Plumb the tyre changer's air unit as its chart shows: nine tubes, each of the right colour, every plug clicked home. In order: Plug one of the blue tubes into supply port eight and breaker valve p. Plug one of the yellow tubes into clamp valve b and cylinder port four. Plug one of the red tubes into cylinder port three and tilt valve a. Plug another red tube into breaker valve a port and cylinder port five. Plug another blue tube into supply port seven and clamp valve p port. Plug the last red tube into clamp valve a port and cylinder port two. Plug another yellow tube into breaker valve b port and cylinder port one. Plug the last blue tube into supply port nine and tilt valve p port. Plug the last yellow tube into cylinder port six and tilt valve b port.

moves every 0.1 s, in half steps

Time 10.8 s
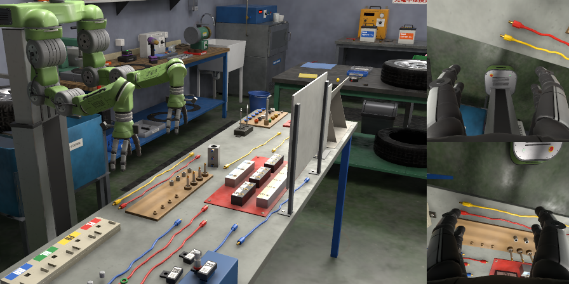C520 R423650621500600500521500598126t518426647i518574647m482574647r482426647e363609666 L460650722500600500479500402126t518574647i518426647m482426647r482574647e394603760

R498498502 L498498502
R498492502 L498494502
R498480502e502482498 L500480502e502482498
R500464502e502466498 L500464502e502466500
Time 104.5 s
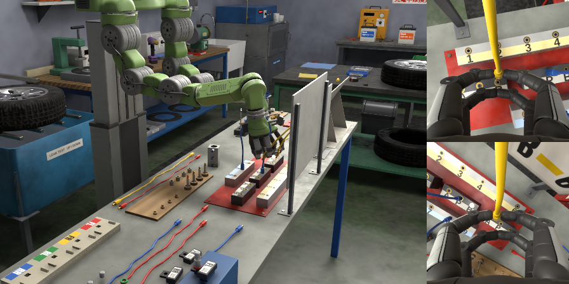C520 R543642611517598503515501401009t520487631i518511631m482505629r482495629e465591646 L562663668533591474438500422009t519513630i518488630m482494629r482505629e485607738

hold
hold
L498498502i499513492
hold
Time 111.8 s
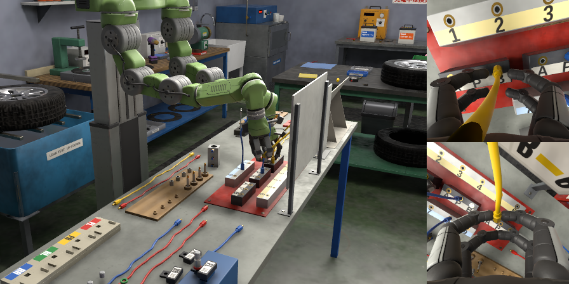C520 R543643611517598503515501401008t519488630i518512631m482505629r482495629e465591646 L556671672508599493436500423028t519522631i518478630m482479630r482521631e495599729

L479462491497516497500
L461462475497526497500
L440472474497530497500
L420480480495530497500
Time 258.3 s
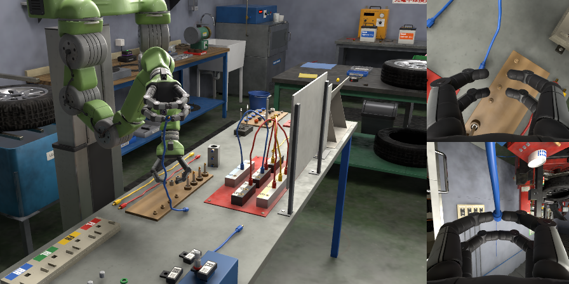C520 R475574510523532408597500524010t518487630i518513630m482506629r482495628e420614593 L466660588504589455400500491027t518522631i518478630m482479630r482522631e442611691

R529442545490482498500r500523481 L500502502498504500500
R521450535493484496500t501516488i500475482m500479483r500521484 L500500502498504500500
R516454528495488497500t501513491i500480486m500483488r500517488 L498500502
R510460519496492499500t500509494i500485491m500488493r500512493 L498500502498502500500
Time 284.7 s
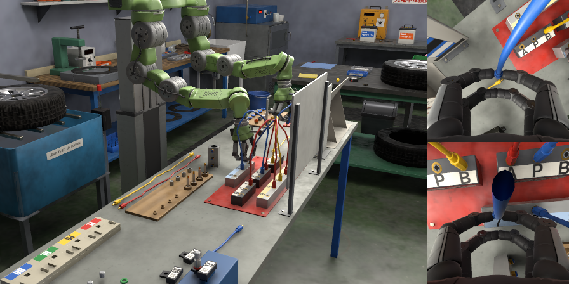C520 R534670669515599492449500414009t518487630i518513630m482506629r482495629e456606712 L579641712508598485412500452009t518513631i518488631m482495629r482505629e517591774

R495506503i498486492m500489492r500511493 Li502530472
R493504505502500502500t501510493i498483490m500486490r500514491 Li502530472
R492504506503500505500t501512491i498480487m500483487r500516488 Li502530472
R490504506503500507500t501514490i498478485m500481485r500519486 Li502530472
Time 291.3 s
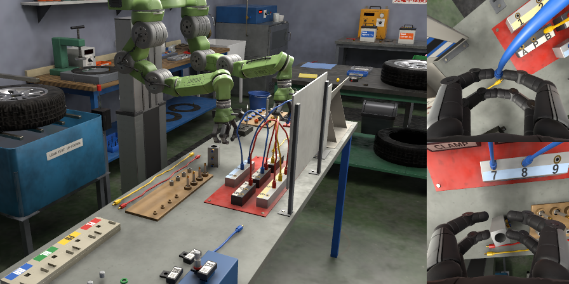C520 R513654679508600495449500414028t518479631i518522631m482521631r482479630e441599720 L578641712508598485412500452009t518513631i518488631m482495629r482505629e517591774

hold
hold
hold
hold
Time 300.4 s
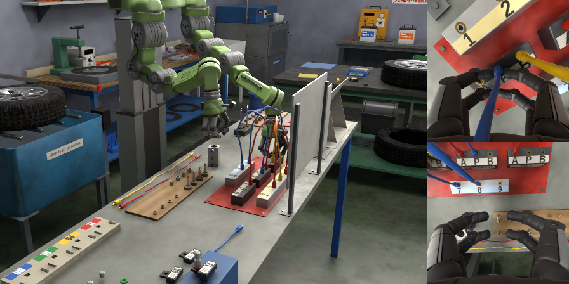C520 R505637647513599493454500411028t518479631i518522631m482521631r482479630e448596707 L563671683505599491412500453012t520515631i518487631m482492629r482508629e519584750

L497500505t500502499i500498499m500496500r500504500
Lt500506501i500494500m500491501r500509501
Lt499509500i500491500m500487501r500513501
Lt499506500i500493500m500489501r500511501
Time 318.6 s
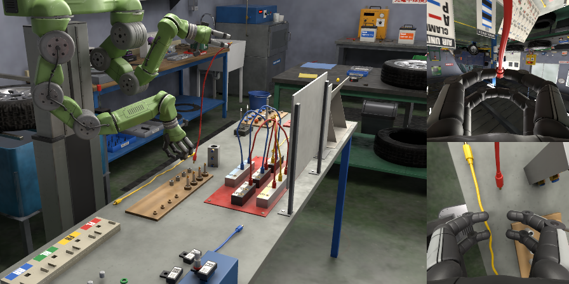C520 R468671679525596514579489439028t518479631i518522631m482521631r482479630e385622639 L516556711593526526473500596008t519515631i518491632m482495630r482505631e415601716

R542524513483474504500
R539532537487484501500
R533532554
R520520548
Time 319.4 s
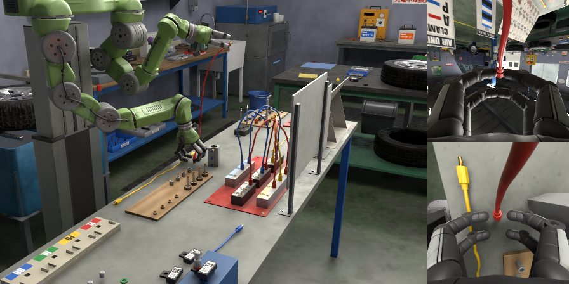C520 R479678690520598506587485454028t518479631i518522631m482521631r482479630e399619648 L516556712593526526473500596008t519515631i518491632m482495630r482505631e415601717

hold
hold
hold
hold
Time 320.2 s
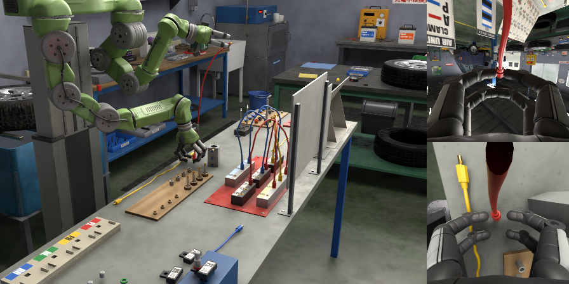C520 R479678690520598506587485453028t518479631i518522631m482521631r482479630e399619648 L516556711593526526473500596008t519515631i518491632m482495630r482505631e415601716

hold
Rt500506500i500495500m500495500r500505500
hold
Ri500495500m500495500r500505500
Rt500503500i500495500m500495500r500505500
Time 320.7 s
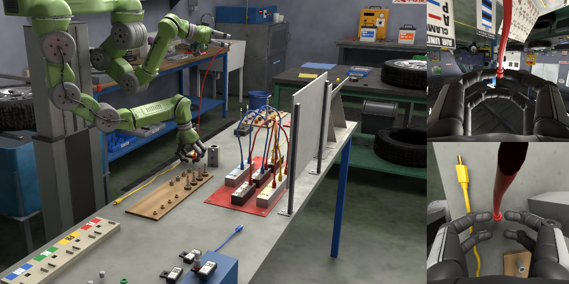C520 R479678690520598506587485453017t518484631i518517631m482517631r482484630e399619648 L516556711593526526473500596008t519515631i518491632m482495630r482505631e415601716

Ri500495500m500495500r500505500
Rt500502500i500495500m500495500r500505500
Rt500503500i500495500m500495500r500505500 Lt500480485i499531471
Rt500498500i500500499m500495500r500505500
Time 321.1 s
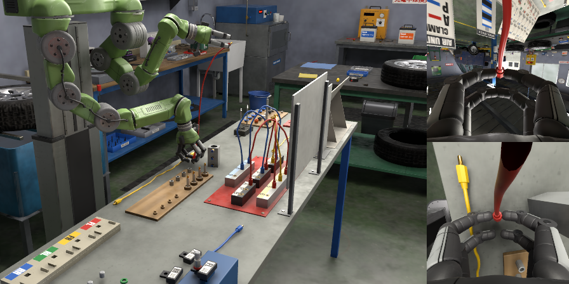C520 R479678690520598507587485453012t518486631i518514632m482511631r482489631e399619648 L516556711593526526473500596008t519515631i518491632m482495630r482505631e415601716

Rm500495500r500505500
Rm500495500r500505500
Rt500502499i500499499m500499499r500500499
Rt500510495i500487494m500489493r500510493
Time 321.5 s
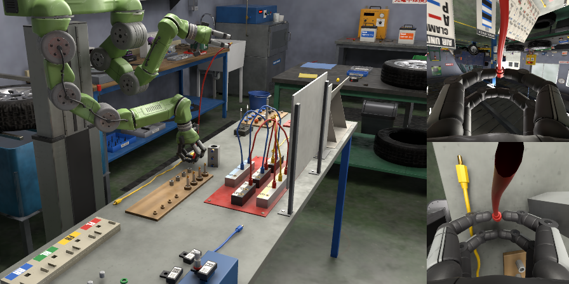C520 R479678690520598506587485453015t518484631i518514630m482507631r482493631e399619648 L516556711593526526473500596008t519515631i518491632m482495630r482505631e415601716

Rt500517490i500477485m500479483r500520484
Rt500520486i500471478m500474477r500526478
Rt500519487i500472479m500475479r500525480
Rt501519487
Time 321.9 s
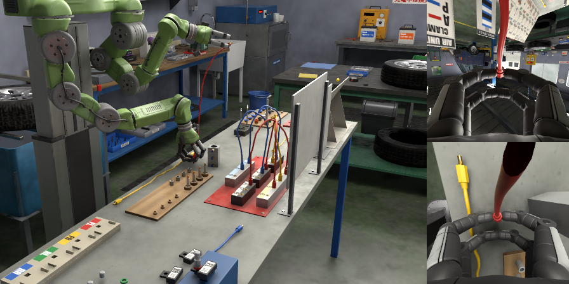C520 R479678690520598506587485453010t517487630i518513630m482505629r482495628e399619648 L516556711593526526473500596008t519515631i518491632m482495630r482505631e415601716

Ri500471478r500525480
hold
Rt499518488i500473480m500476481r500523482
Rt499514491i500478485m500481486r500519486
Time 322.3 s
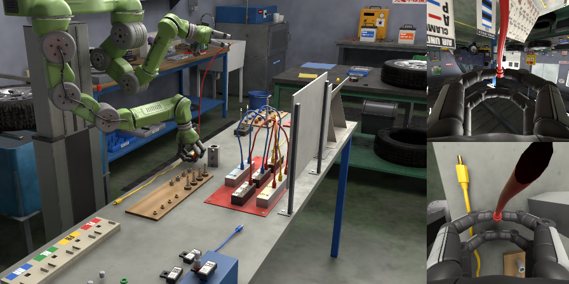C520 R479678690520598506587485453009t519487630i518512630m482505629r482495629e399619648 L516556711593526526473500596008t519515631i518491632m482495630r482505631e415601716

Rt499509495i500484491m500487492r500513492
Rt501504498i500494498m500495498r500505498
Rt501500500i500499500m500499500r500501500
Rt500499500i500501500m500501500r500499500
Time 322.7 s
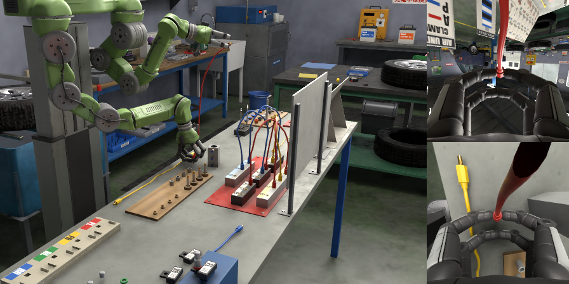C520 R479678690520598506587485453011t519486631i518513631m482506630r482494630e399619648 L516556711593526526473500596008t519515631i518491632m482495630r482505631e415601716

Rt500498499i500501499m500501499r500499499
Rt500498499i500502499m500502499r500498499
Rt501494500i500505499m500507499r500493499
Rt500490501i500509500m500513501r500487501
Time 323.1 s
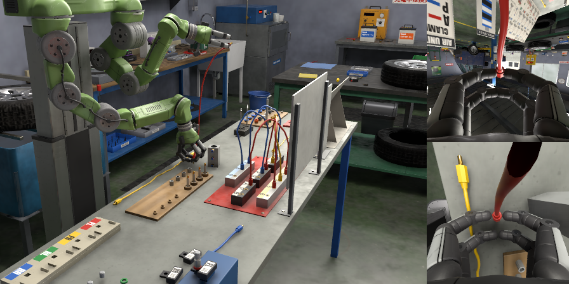C520 R479678690520598506587485453019t520482630i518516630m482510629r482490629e399619648 L516556711593526526473500596008t519515631i518491632m482495630r482505631e415601716

Rt499493501i500507500m500513501
Rt499498500i500504500r500491501 Lt499480486i499531471
Rt499502500r500496501
hold
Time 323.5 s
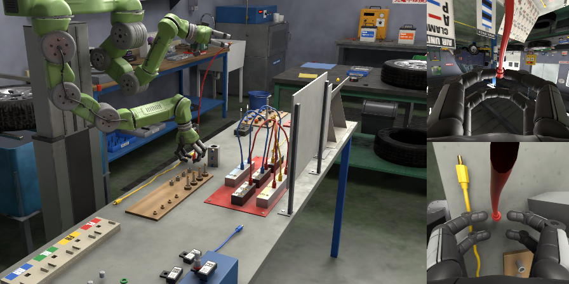C520 R479678690520598506587485453029t519477631i518522630m482521630r482479630e399619648 L516556711593526526473500596008t518515632i518491632m482495630r482505631e415601716

R497498497 Li499531470
R489496483 Lt501480485i499531470
R479492465 Li499531470e507504497
R469482444 Li499531470
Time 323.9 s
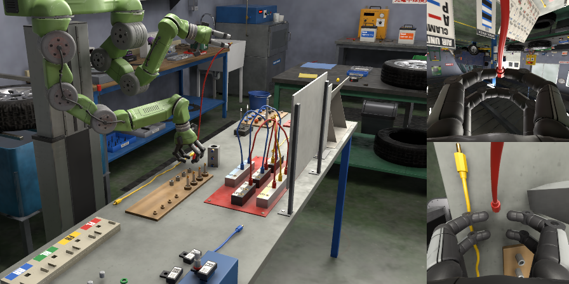C520 R476677685521598507587485453028t518478631i518522630m482521630r482479631e396620646 L516556712593526526473500596009t520516631i518491632m482495630r482505631e415601716

R462470430 Li499531472
R464454431502500500500 Lt498479486i499531472
R469444438502500500500 Li499531472
R476450452 Li499531472
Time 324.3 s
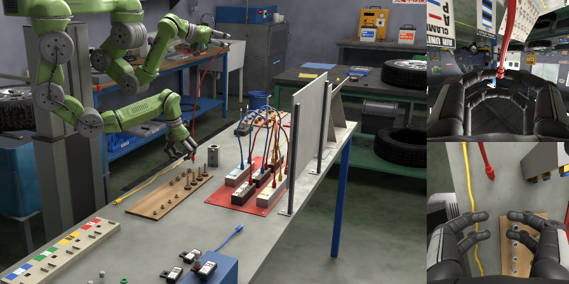C520 R470667671521597508587485453028t518479631i518522630m482521630r482479631e387621638 L516556711593526526473500596008t518516632i518491632m482495630r482505631e416601716

R483464465500500500500 Lt500479485i499530472
R491480484 Li498530472
R497492495 Li498531472
R498498500 Li498531472
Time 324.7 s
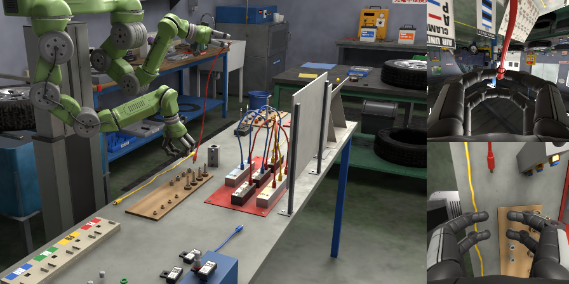C520 R468664668521597508587485453028t518479631i518522630m482521630r482479631e384620637 L516556711593526526473500596009t517516632i518491632m482495630r482505631e416601716

Lt502479484i498531472
Li498531472
Li498530472
Lt498479486i498530473
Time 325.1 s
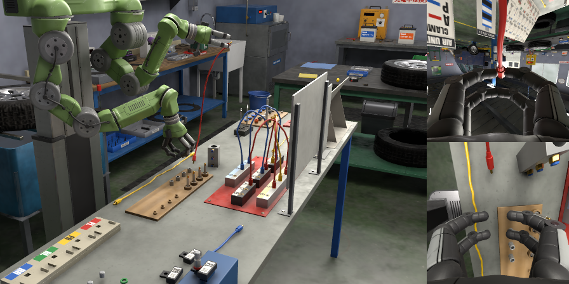C520 R468664668521597508587485453028t518479631i518522630m482521630r482479631e384620637 L516556711593526526473500596009t521517631i518492631m482495630r482505631e416601716

Li498530473
Li498530473
Lt501478485i498530473
Lt502478483i498530473
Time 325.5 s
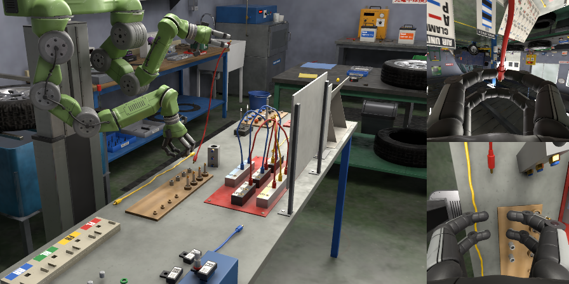C520 R468664668521597508587485453028t518479631i518522630m482521630r482479631e384620637 L516556711593526526473500596008t519517632i518492632m482495630r482505631e416601716

Li498530473
Lt499478484i498529474
Li498530473
Li498530473
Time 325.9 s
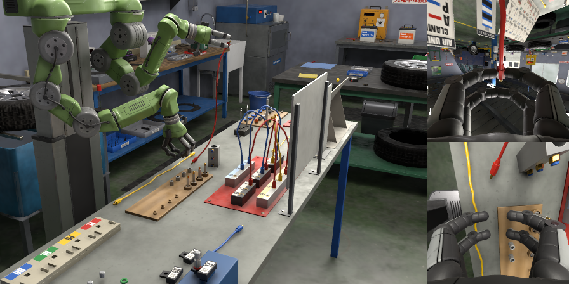C520 R468664668521597508587485453028t518479631i518522630m482521630r482479631e384620637 L516556711593526526473500596009t520517632i518492632m482495630r482505631e416601716

Li498529473
Li498529473
Li498530474
Li498530474
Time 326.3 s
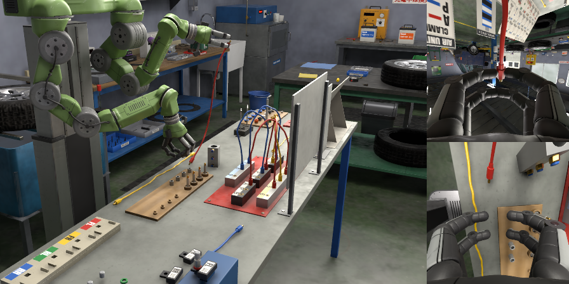C520 R468664668521597508587485453028t518479631i518522630m482521630r482479631e384620637 L516556711593526526473500596008t520516632i518492632m482495630r482505631e416601716

Li498530474
L496500499i498530474
L496502499i498530474
L496504499i498530474
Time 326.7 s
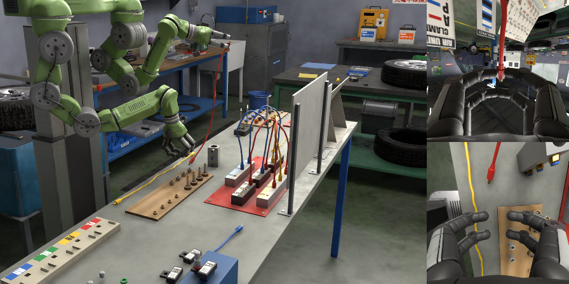C520 R468664668521597508587485453028t518479631i518522630m482521630r482479631e384620637 L516557711593526526473500596008t520516632i518492632m482495630r482505631e415602716

L496508499i498530474
L496510499i498530474
L496508501t498478483i498529474
L498504500i498529474
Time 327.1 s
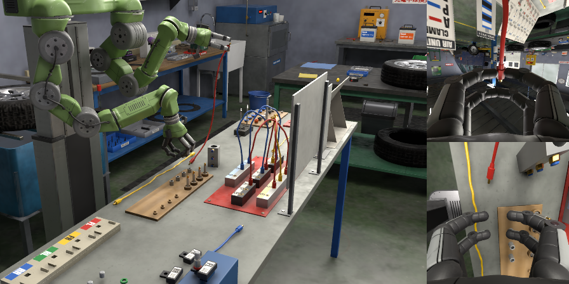C520 R468664668521597508587485453028t518479631i518522630m482521630r482479631e384620637 L516559711593526526473500596008t519516632i518492632m482495630r482505631e414603717

Li498530474
Li498530473
Li498530473
Li498530472
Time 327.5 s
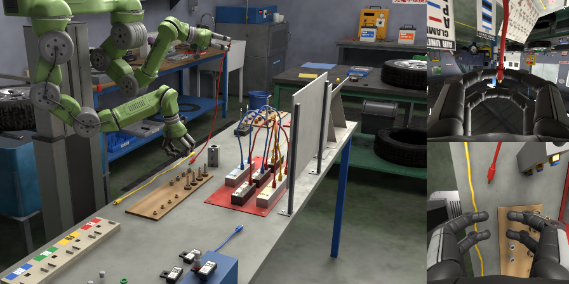C520 R468664668521597508587485453028t518479631i518522630m482521630r482479631e384620637 L516559711593526526473500596008t519515632i518491632m482495630r482505631e414603717

Li498530473
Li498530473
L494498499i498530473
Li498530473
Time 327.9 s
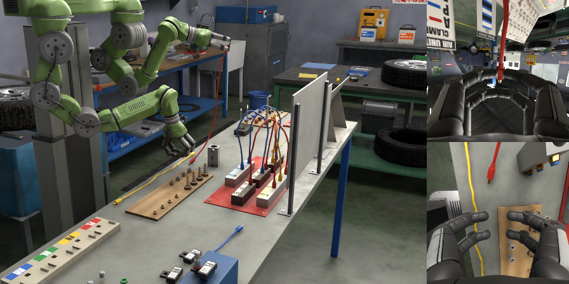C520 R468664668521597508587485453028t518479631i518522630m482521630r482479631e384620637 L516559711593526526473500596008t519515632i518491632m482495630r482505631e414603717

Li498530473
Li498530473
Li498530473
Li498530473
L496496501i498530473
L496494501i498530473
L496490499i498530473
L496486499i498530473
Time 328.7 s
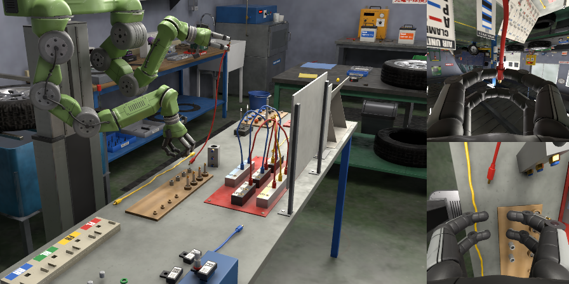C520 R468664668521597508587485453028t518479631i518522630m482521630r482479631e384620637 L515558711593526526473500596008t519515632i518491632m482495630r482505631e415602717

L496484499i498530473
L498486500i498530473
L498490500i497530473
Li497530473
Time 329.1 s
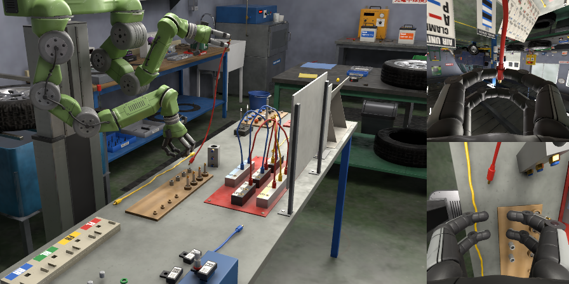C520 R468664668521597508587485453028t518479631i518522630m482521630r482479631e384620637 L516556711593526526473500596008t519515632i518491632m482495630r482505631e416601716

Lt500479482i497530473
Li497530473
Li497530473
Li497530473
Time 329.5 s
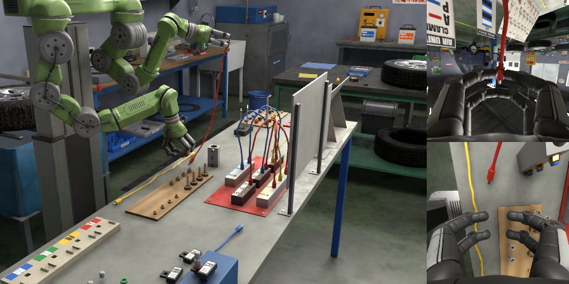C520 R468664668521597508587485453028t518479631i518522630m482521630r482479631e384620637 L516556711593526526473500596008t517515632i518491632m482495630r482505631e416601716

Li497530473
Li497530473
R500502500500504500500 Li497530473
R506510499496510501500 Li497530473
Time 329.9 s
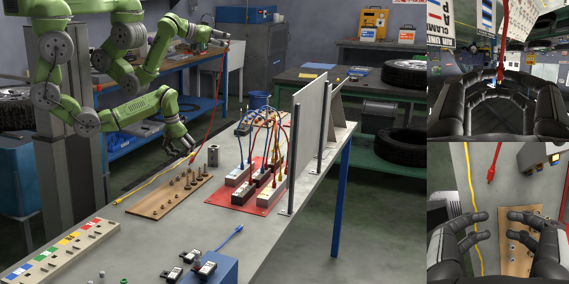C520 R468664668521597508587485453028t518479631i518522630m482521630r482479631e385620637 L516556711593526526473500596008t517515632i518491632m482495630r482505631e416601716

R510518500493516505500 Li497530473
R514524503490524508500 Li496530473
R512526509488530510500 Li496530473
R507524514487532511500 Li496530473
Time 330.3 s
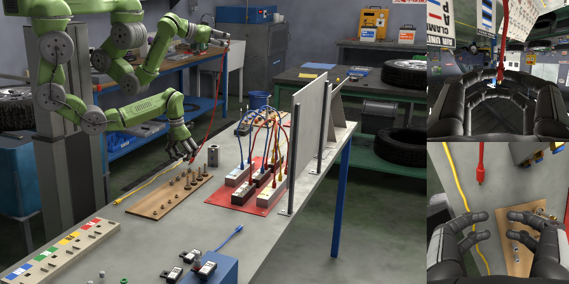C520 R471669668516599498578486440028t518479631i518522630m482521630r482479631e391619640 L515556711593526526473500596008t517515632i518491632m482495630r482505631e416601716

R498518520487532511500 Li496530473
R485512529489532512500 Li496530473
R475510539492532510500 Li496530473
R472508551493530511500 Li496530473
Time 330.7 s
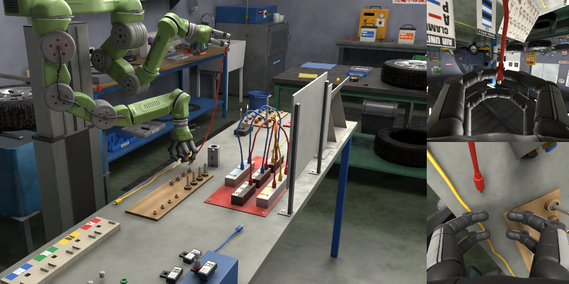C520 R469673674505599487563487424028t518479631i518522630m482521630r482479631e397615646 L516556711593526526473500596008t517515632i518491632m482495630r482505631e416601716

R492516554494522509500 Li496530473
R528528547 L496498499i495530473
R543526536 Li495530473
R534512522502500500500 Li495530473
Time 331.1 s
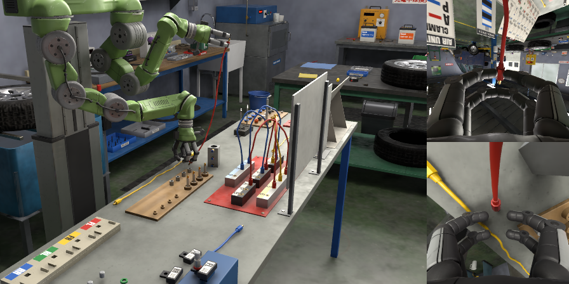C520 R472678684499599484556487418028t518479631i518522630m482521630r482479631e407610654 L515556711593526526473500596008t517515632i518491632m482495630r482505631e416601716

R516502510 Li495530473
R504498501 Li495530473
Li495530473
Li495530473
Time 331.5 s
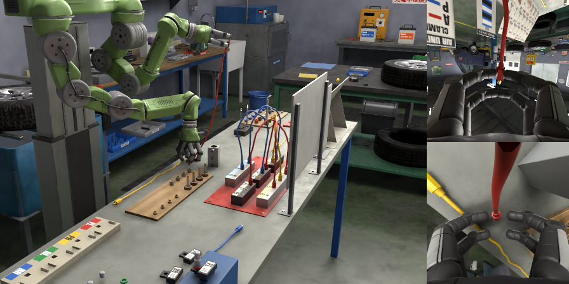C520 R475678686499599484556488418028t518479631i518522630m482521630r482479631e409609656 L516556711593526526473500596008t517515632i518491632m482495630r482505631e416601716

Li494530473
Li494530473
Li494530473
Li494530473
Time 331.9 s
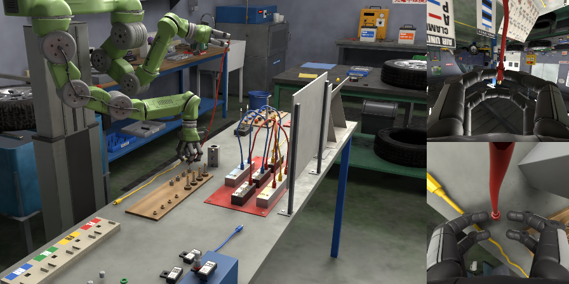C520 R475678686499599484556488418028t518479631i518522630m482521630r482479631e409609656 L516556711593526526473500596008t517515632i518491632m482495630r482505631e416601716

Rt500504500i500498500m500497500r500503500 Li494530472
Rt500506500i500495500m500495500r500505500 Li494530472
Rr500505500 Li494530472
Rt500504499i500495500m500495500r500505500 Li494530472
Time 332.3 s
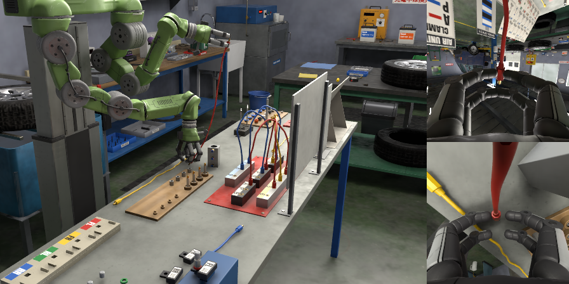C520 R475678685499599485556488418019t518484631i518518630m482518630r482483631e409609656 L515556711593526526473500596008t517515632i518491632m482495630r482505631e416601716

Rt500502500i500495500m500495500r500505500 Li493530472
Rt500502500m500495500r500505500 Li493530472
Rt500502500i500495500m500495500r500505500 Li493530472
Rt500499500i500498500m500495500r500505500 Li493530472
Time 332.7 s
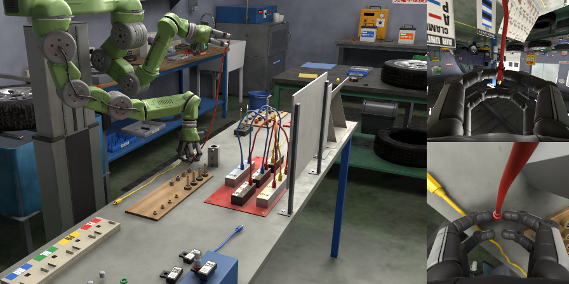C520 R475678686499599485556488418013t518486631i518514631m482512630r482488631e409609656 L516556711593526526473500596008t517515632i518491632m482495630r482505631e416601716

Ri500501500m500495500r500505500 Li493530472
Ri500501500m500495500r500505500 Li493530472
Rm500495500r500505500 Li493530472
Rt500505498i500494497m500495497r500505497 Li493530472
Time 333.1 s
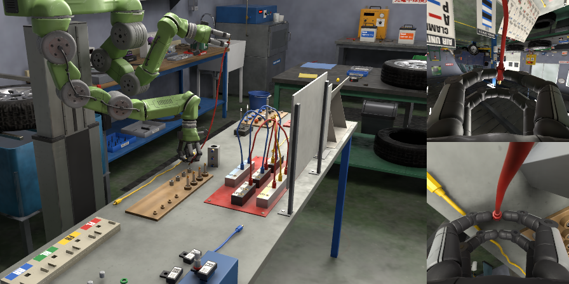C520 R475678686499599485556488418015t518484631i518515631m482507631r482493631e409609656 L515556711593526526473500596008t517515632i518491632m482495630r482505631e416601716

Rt500513493i500482490m500485489r500516489 Li492530472
Rt500519488i500473481m500476480r500524479 Li492530472
Rt500520486i500472479m500474478r500526477 Li492530472
Ri500471479r500526478 Li492530472
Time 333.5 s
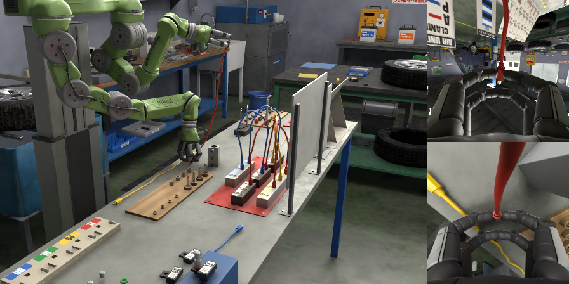C520 R475678686499599484556488418010t518487630i518513630m482505629r482495629e409609656 L516556711593526526473500596008t517515632i518491632m482495630r482505631e416601716

Ri500471478m500474479 Li492530472
Li492530472
Rt501520485 Li492530472
R498496498 L498500500500500502500i492530472
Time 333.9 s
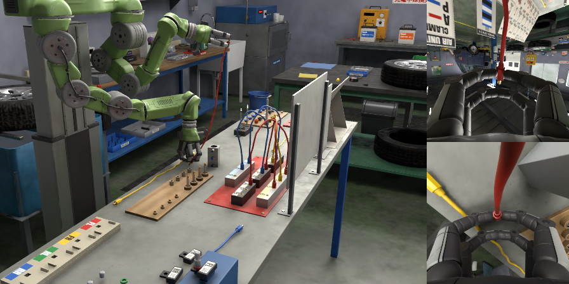C520 R475678686499599485556488418009t518487631i518512630m482505629r482495629e409609656 L515556711593526526473500596008t517515632i518491632m482495630r482505631e416601716

R503486486500496502500 L506510501499496506500i491530472
R510474474499490504500 L516522503495492513500i491530472
R520456457496482507500 L527538506493488521500i491530472
R525444444494476509500 L537550508490484526500i491530472
